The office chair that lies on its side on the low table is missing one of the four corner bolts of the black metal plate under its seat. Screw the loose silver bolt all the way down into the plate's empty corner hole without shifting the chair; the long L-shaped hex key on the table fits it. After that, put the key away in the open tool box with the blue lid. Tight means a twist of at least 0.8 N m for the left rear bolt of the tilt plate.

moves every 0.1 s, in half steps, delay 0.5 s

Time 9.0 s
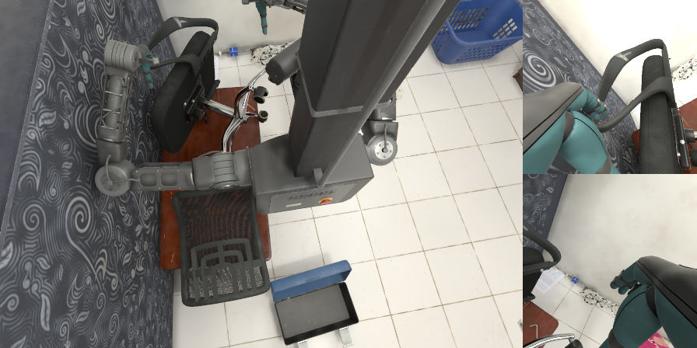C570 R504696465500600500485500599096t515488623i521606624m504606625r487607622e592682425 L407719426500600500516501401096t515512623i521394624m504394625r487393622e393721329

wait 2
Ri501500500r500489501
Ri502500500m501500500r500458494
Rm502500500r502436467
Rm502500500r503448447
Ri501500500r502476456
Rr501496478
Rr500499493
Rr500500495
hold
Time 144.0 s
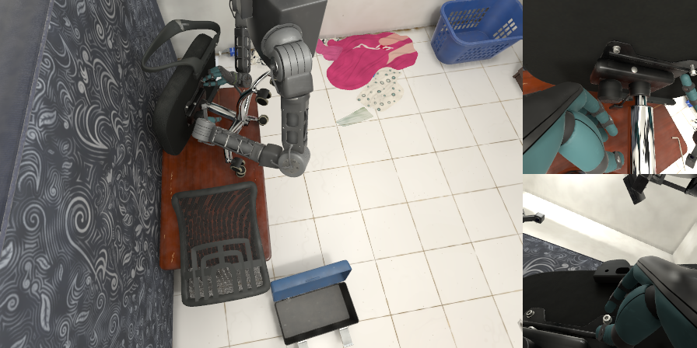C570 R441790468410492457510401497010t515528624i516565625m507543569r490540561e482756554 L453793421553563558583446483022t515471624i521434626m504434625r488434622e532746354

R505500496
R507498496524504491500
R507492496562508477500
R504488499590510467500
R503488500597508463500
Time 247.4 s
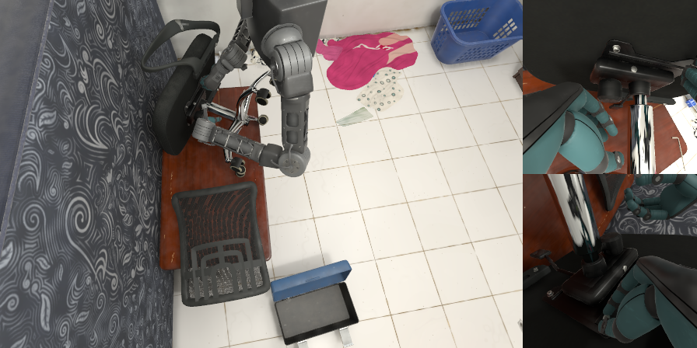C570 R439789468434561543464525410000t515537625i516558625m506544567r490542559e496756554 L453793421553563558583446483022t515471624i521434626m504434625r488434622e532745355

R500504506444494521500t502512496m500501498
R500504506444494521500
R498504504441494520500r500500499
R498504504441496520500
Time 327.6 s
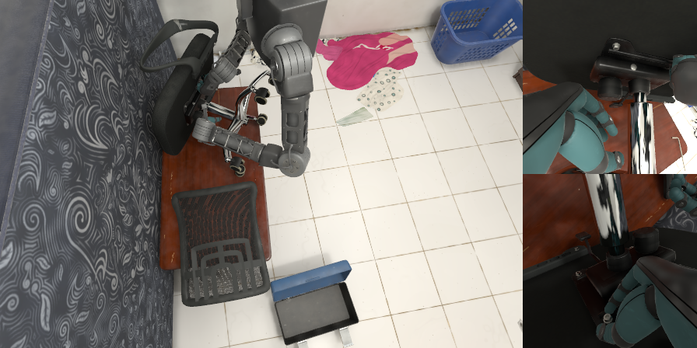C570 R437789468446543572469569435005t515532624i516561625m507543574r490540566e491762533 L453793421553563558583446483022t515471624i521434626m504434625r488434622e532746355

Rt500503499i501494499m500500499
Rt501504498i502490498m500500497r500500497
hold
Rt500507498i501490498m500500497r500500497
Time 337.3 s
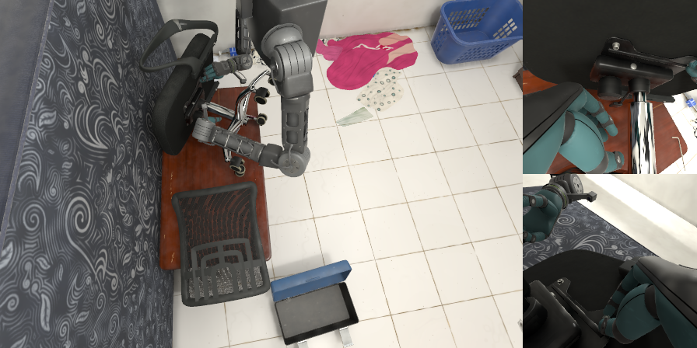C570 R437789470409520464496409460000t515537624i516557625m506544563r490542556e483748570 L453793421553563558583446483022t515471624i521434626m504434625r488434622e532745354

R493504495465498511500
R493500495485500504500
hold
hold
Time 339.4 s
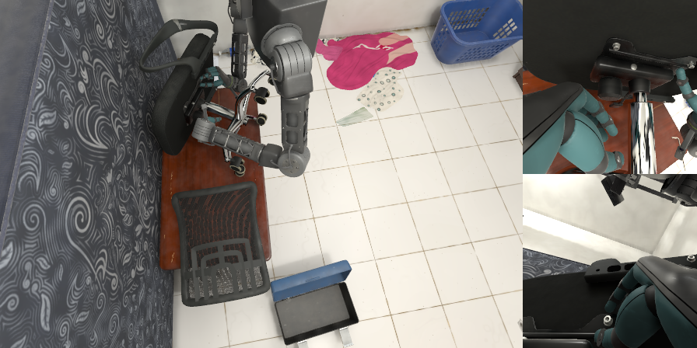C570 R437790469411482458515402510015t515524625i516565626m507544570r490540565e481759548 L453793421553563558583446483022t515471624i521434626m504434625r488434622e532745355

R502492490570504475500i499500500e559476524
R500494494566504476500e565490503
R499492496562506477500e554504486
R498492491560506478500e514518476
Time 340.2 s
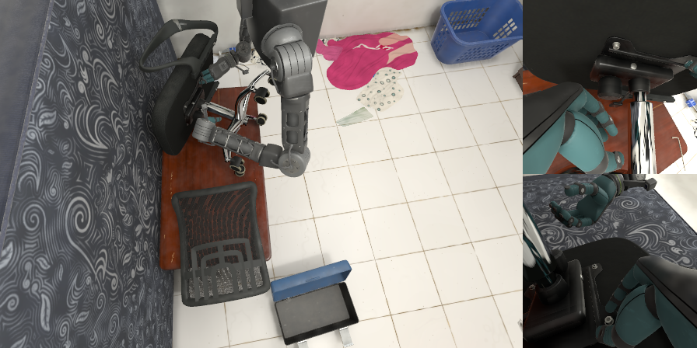C570 R438789469417555496473455415010t515529624i515565626m507544574r490540566e495741577 L453793421553563558582446483022t515471624i521434626m504434625r488434622e532746354

R495504488595508464500
R491506489604510462500
R492504491576508470500
R496500495535504486500i500501500
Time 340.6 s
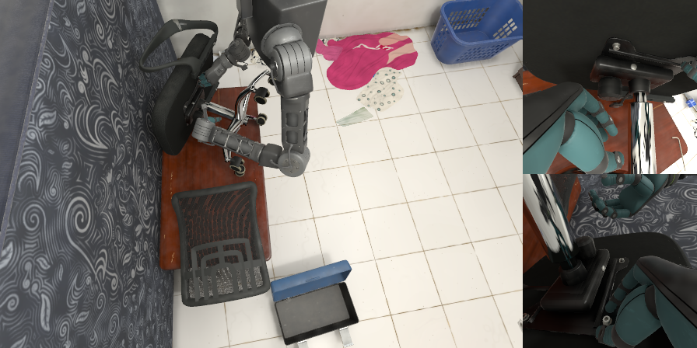C570 R437789469427562527465498406010t515529624i515565626m507544574r490540566e494747570 L453793421553563558583446483022t515471624i521434626m504434625r488434622e532745355

hold
hold
R500500503500500500500
hold
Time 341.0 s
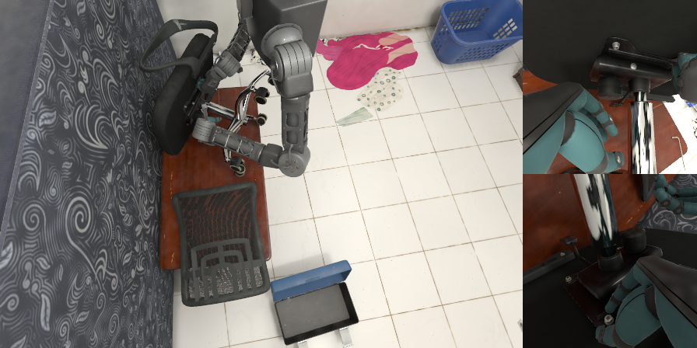C570 R437789468444547568467563430010t515529624i515564625m507544574r490540566e493760541 L453793421553563557583446483022t515471624i521434626m504434625r488434622e532745355

R497500500t500505500i500496500
hold
Rt500505500i501495500
R497500500t500505500i501495500
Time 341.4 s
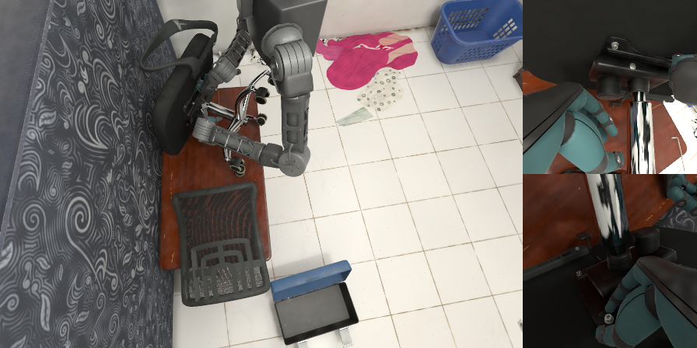C570 R437789469446543572469569435010t515529624i515564625m507544574r490540566e492762533 L453793422553563558582446483022t515471624i521434626m504434625r488434622e532745355

Rt500504500i500499500
Rt500505500i500501500
Rt499505500
Rt499502499i500496499
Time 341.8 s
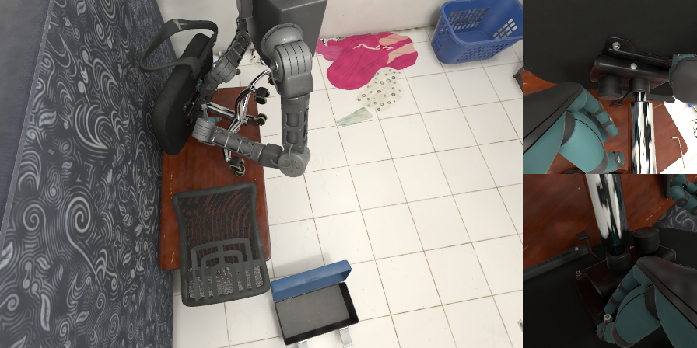C570 R436789468446543572469569435004t515533624i515561625m507544574r490540566e492762533 L453793421553563558583446483022t515471624i521434626m504434625r488434622e532745355

Rt500505498i501491498m500500499r500500499
Rt500508497i501489497m500500497r500500497
Rt500505498i501494498
Ri501496499m500500497r500500497
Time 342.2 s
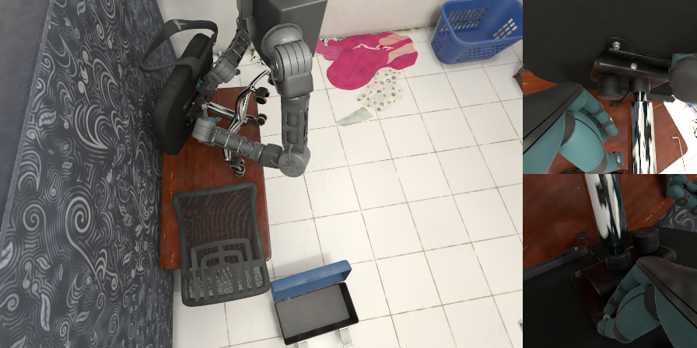C570 R436789468446543572469569435000t516537625i516561626m507544574r490540566e492762533 L453793421553563558583446483022t515471624i521434626m504434625r488434622e532745355

Rm500500497r500500497
Rt500504499m500500497
R500498500491500502500
R501496502472498510500i500495498m500500498r500501499
R502496506454496517500
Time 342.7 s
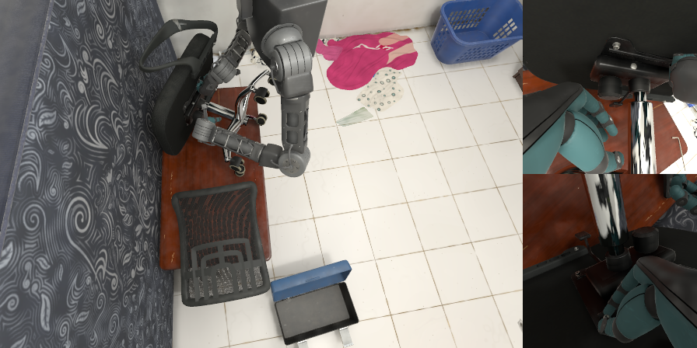C570 R436789468446543572469569435000t516538624i516558625m507544571r490540563e492762533 L453793421553563558583446483022t515471624i521434626m504434625r488434622e532745355

R502496509446494519500
R502496509444494521500
R502498506444494521500t501506498i501494498r500500499
R502498506443494522500t501507498i501493498m500500499r500501499
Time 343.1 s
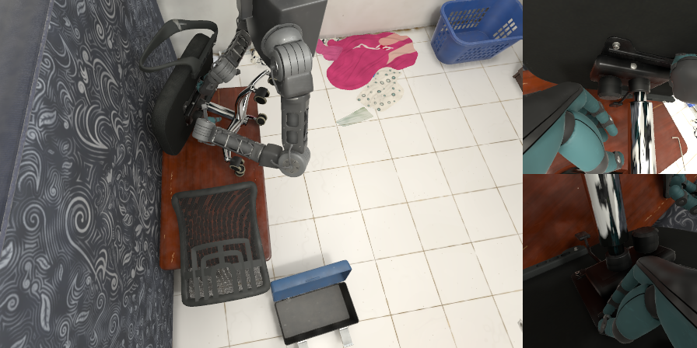C570 R436789468446544571468568434000t516537624i516559626m507544568r490540561e492762533 L453793421553563558583446483022t515471624i521434626m504434625r488434622e532745355

R501500507443494522500t501505498i501496499
R501502507444494521500e491450580
R501502507444494521500i501495499
R501502507444494521500
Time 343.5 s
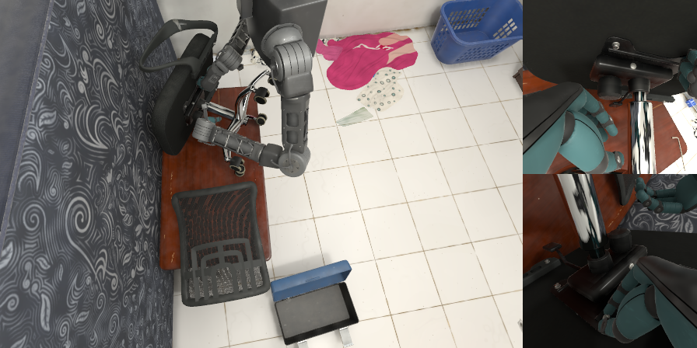C570 R436788469436560548464532412000t515538624i516559625m507544567r490541560e495755556 L453793421553563558583446483022t515471624i521434626m504434625r488434622e532745355

R500504506444494521500t501507498i500494498e485470538
R500504506444494521500t501508498i500493498m500500499r500500499
R500504506443494522500t502509497i501492497m500501498r500500498
R498502504443496522500t502510497i501491497
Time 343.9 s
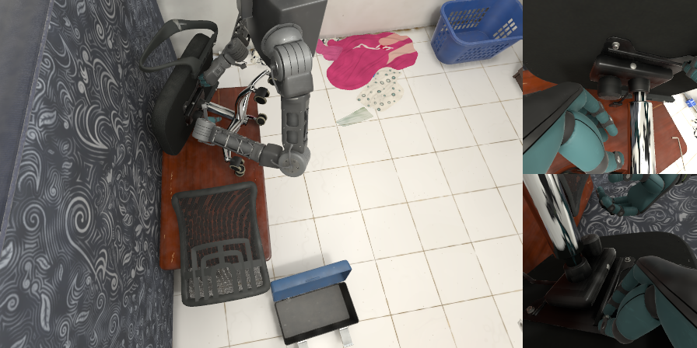C570 R436789469426563524466496406000t515537624i516558625m507544566r490542559e495747569 L453793421553563558583446483022t515471624i521434626m504434625r488434622e532745355

R498502504441494520500t502511496i502489496m500501498r500501498
R500504503441494520500t502510497
R497504503441494520500
R498504501444494521500i501490497
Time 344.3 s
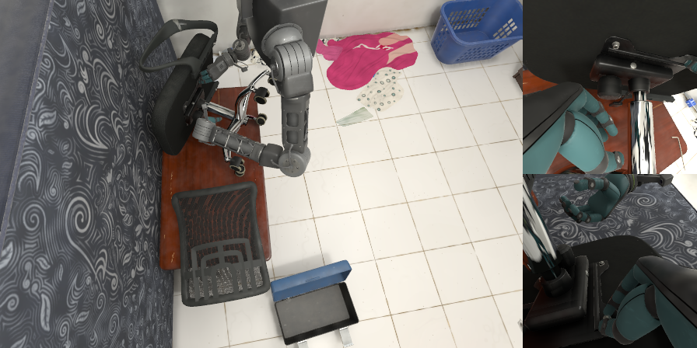C570 R437789469417556497473456414000t515537624i516558625m507544566r490542559e492741577 L453793421553563558583446483022t515471624i521434626m504434625r488434622e532745355

R498506501444494521500
R497506500443496519500
R497506500441496520500
R496506498441496520500
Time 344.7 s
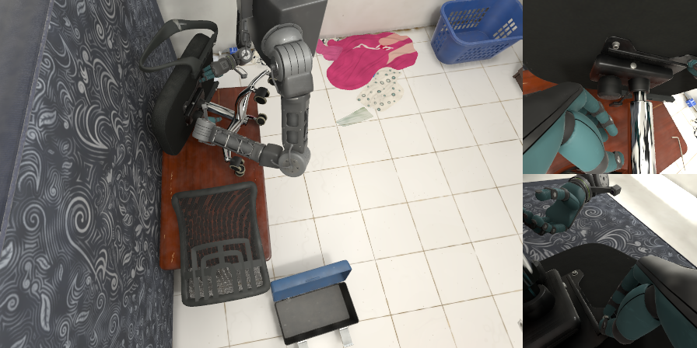C570 R437789470411537474486423438000t515538624i516558625m507545564r490543556e486743576 L453793421553563558583446483022t515471624i521434626m504434625r488434622e532745355

R495506497443496519500
R495506497452496517500
R493502495472500510500
R493498495490502503500t505510497m500500499
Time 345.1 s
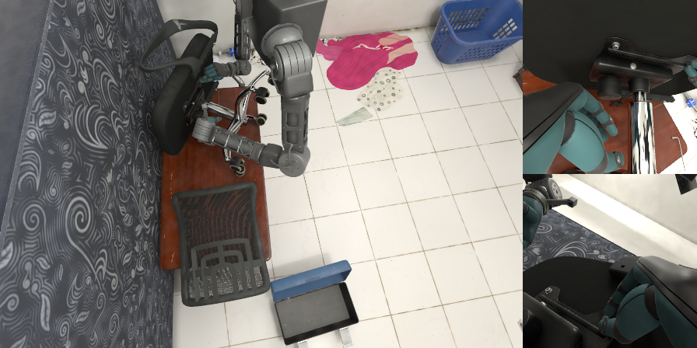C570 R437790470409511460501404472000t515537624i516557625m507545563r490543556e483750566 L453793421553563558583446483022t515471624i521434626m504434625r488434622e532745355

hold
hold
Rt503506498i501495498
Rt499501500i500499500
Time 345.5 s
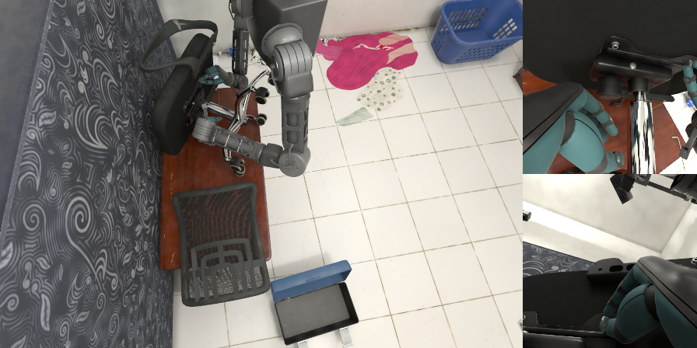C570 R437790470411483457514402510000t514538624i516557625m507545563r490543556e481758550 L453793422553563558582446483022t515471624i521434626m504434625r488434622e532745355

Rt499498500i500502500m500500501
Rt499496500i499504500
R493498498t500493500i499507500m500500502r500499501
Rt501491500i499507500r500499505
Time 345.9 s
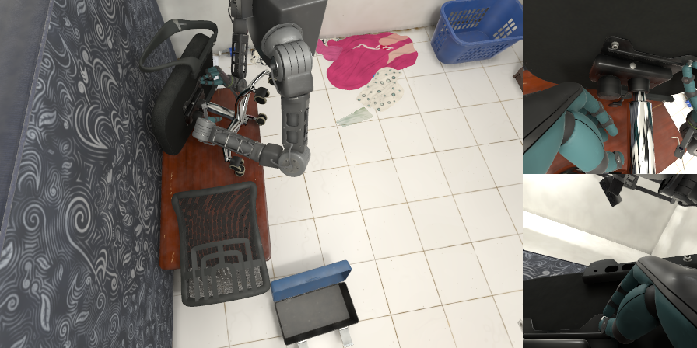C570 R437790470412479458516402514000t515537624i516556625m507545562r490543556e481759547 L453793422553563558583446483022t515471624i521434626m504434625r488434622e532745355

Rt501490501m500499504r500497507
Rt501490501i500502500m499498508r500498507
Rt500490502r500499505
R499502498m499501504r500500503
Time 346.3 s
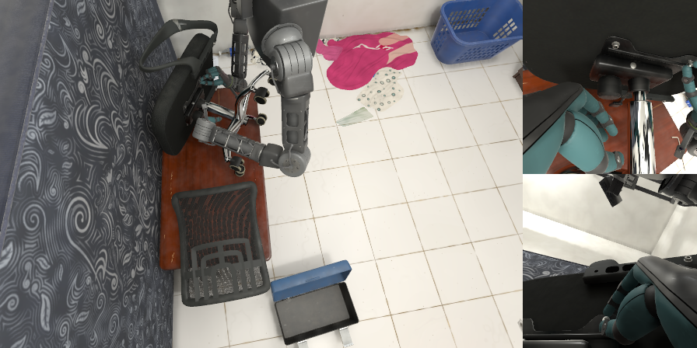C570 R437790470412479458516402514000t514536624i516558625m507545563r490543556e481759547 L453793421553563558582446483022t515471624i521434626m504434625r488434622e532745355

R503498497515504493500t499497501m500500502
R506494498549506480500t499503500m500500502
R506490500581510469500t499505500m500500502
R504488502600510463500m500500502
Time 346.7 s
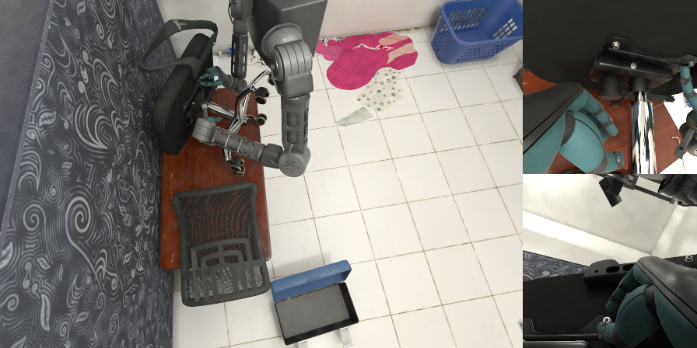C570 R437790470412479458516402514007t516532623i515565625m507544568r490540563e481759547 L453793421553563558583446483022t515471624i521434626m504434625r488434622e532745355

R500486497604510462500
R501486492592508467500
R502490490578506471500e549462543
R501492492568504475500e562480518
